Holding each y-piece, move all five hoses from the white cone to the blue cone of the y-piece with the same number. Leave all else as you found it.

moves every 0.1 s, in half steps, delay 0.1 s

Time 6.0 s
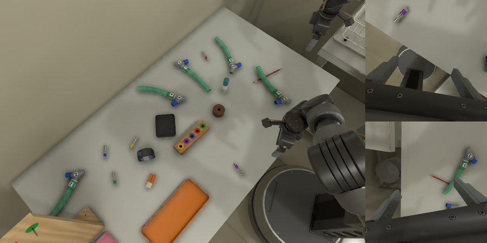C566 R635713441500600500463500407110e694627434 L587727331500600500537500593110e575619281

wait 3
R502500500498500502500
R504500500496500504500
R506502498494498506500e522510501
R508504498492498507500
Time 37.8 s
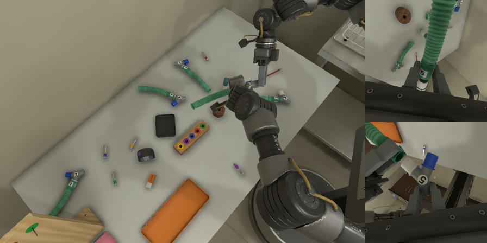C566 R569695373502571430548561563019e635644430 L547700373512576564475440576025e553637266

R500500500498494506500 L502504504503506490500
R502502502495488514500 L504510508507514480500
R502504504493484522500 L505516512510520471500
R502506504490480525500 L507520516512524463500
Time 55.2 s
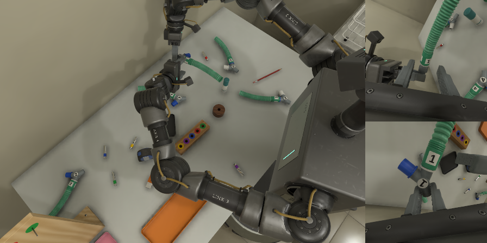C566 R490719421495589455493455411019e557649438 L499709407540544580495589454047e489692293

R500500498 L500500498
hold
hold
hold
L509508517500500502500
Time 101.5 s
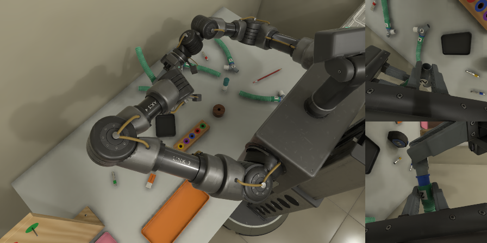C566 R471712383436539434485409462026e569705449 L486716374488589544464537414019e458635299

R505504490511504485500
R504502494
R504502496
hold
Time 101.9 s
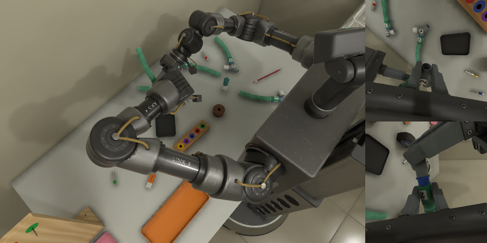C566 R472712383437549439474414457026e567701448 L486716374488589543464537414019e458635298

hold
R511504481498496506500
R520506469491494513500
R520504471485492521500
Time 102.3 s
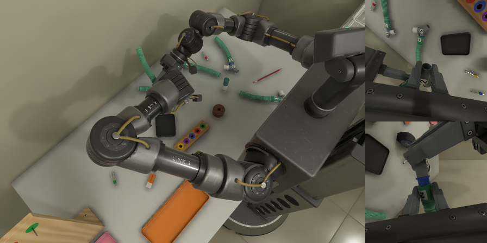C566 R472712382437548439476413457026e568702448 L486716374488589543464537414019e458635298

R518502475480488527500
R515502477478486531500
R513502477476486531500
R513502479478486527500
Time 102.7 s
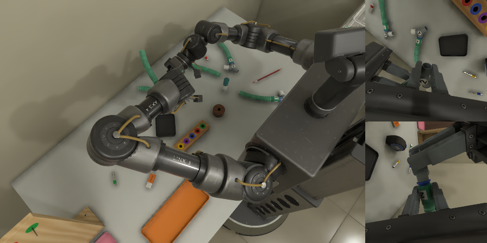C566 R474712380432525431497405469026e576719447 L487716373489590542464535414019e458635299

R511504479485488519500e517538487
R511506479498494500500
R511508479511498483500
R513508479520500473500
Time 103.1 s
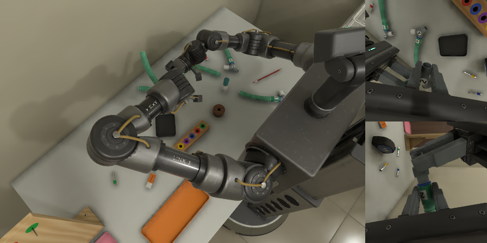C566 R474712379432515428504403475026e577721447 L487716373489590542464536414019e458635298

R511508483522502471500
R498504500515502479500
R487498515
R487498515502498498500
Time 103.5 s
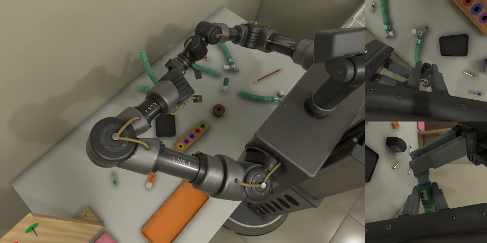C566 R474712379433533433490407465026e573713448 L487716373489590543464537414019e458635298

R491498509
hold
R498498504
hold
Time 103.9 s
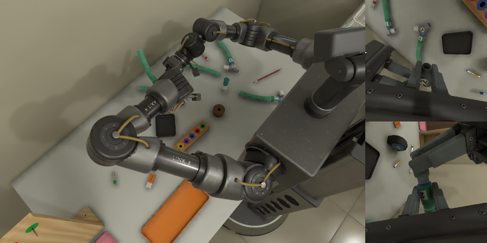C566 R473712381435534432489407465026e572711448 L485716375487589544464537414019e458635299

hold
R500500504
R502502502500502500522
hold
hold
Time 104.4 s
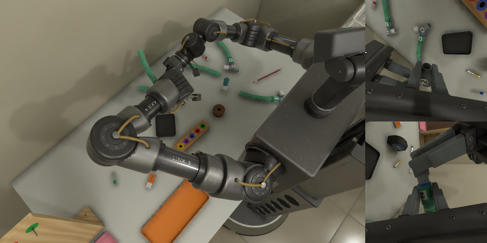C566 R473712381434534432489407465028e572711448 L486716374487589544464537415019e458635299

hold
R504498502
R519490519
R540478540 L496500498500498500500
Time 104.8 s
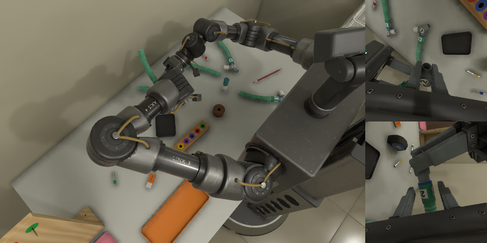C566 R473712381434534433489407465048e573711449 L486716374488589544464537415019e458635299

R556470560 L479506489498490498500
R562468564 L456512473494480496500
R543476545 L423522453490468493500
R521488521 L396528438486458493500e485522445
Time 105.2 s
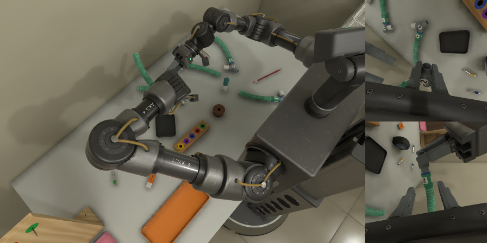C566 R484707392434534433489407465048e582710456 L481717372486590541470536412019e457637296

R504498504500498498500 L384532431486454493500e489522447
L382534429484452495500e491520455
L384534431484450497500e492520467
R502498500 L388536431486450499500
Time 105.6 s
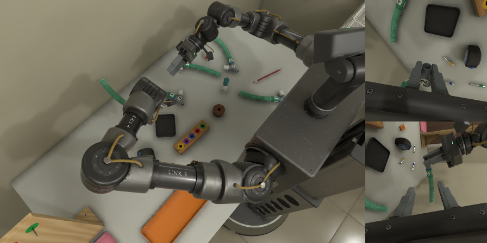C566 R486706395435534433488407464048e585709458 L458724358480594527501528404019e454642284

L388538431486448501500
L386540429486448501500
L388542429486448503500
L390544429486450503500e491526513
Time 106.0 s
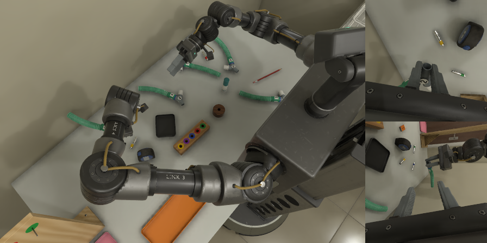C566 R486705395435534433488407465048e585708458 L432732342475597507541517410019e452649281

L394546431486450505500e493524524
L396550434486452503500
L400558434486454501500
L406566434486456499500
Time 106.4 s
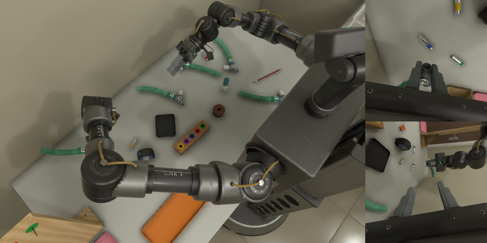C566 R486705395435534433488407465048e585708458 L413741330475596490566510426019e451654284

L427576441486464493500
L449582453489472485500
L474574474495484488500
L491564491
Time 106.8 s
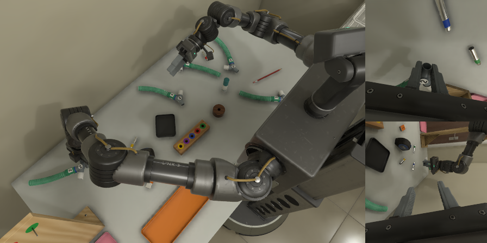C566 R486705395435534433488407464048e585708458 L396759316488596475585497447019e449671300

L500546500
L500528502500502500515
L500512502
hold
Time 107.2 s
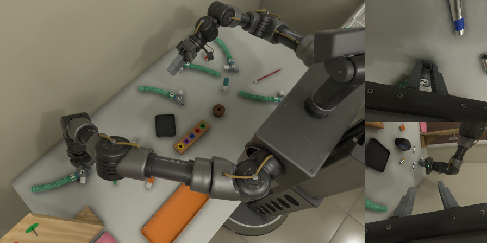C566 R486705394435534433488407464048e584708458 L396767316489596474585496448020e449676302

hold
L500498502
L500486500
L500470500
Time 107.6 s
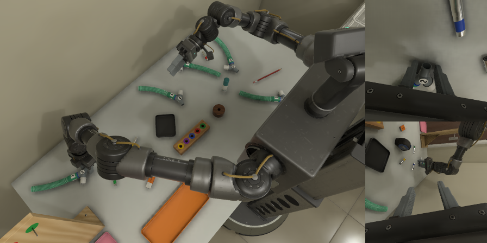C566 R486705394435534432488407465048e584708458 L396767316489596474585496447034e449676302

L500446502
L502426502
L500408504e504440498
L500400508e508436506
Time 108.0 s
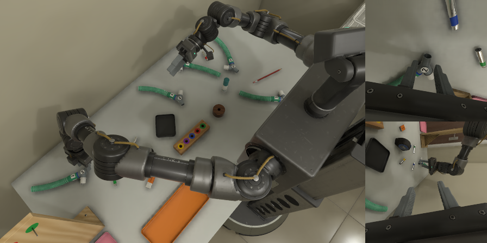C566 R486705395435534432488407465048e584708458 L396755316488596475585496447034e450666300

L499408510e509444513
L502426508
L500458504
L500484502
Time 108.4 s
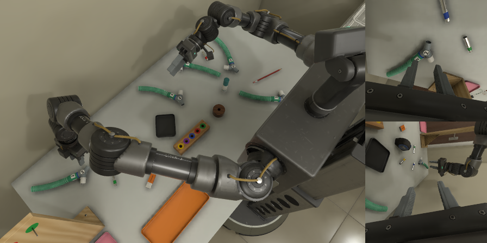C566 R486705395435534432488407465048e585708458 L396737318488596475585496447034e451657301

hold
hold
L500500500
hold
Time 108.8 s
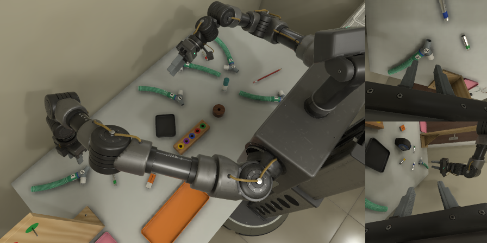C566 R486705395435534432488407465048e585708458 L396737318489596474585496447034e451657302

hold
hold
hold
hold
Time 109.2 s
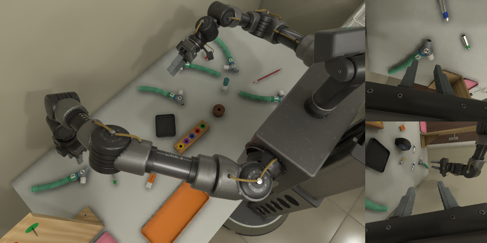C566 R486705395435534432488407465048e585708458 L395737318489596474585496447034e451657302

hold
hold
hold
hold
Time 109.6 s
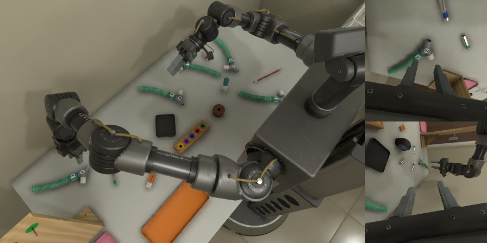C566 R486705395435534432488407465048e585708458 L395737318489596474585496447034e451657302

done
